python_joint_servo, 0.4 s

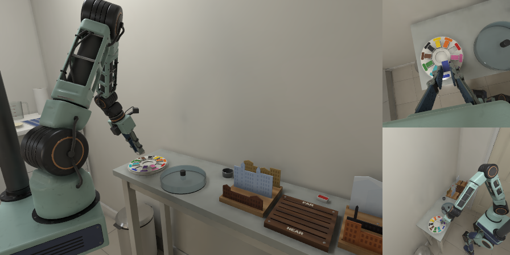R joints -28 30 42 120 109 -38 100, 329 408 122, 40 16 -90, 38 -93 1, 21. Torso joints 366. Base. Camera 59 -591 504, 47 84 -28, 87 -50 -4
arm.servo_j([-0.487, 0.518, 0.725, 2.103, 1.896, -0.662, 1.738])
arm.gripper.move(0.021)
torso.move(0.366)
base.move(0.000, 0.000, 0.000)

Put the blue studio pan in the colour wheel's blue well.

arm.servo_j([-0.617, 0.654, 0.626, 2.087, 1.698, -0.653, 1.967])
arm.gripper.move(0.016)
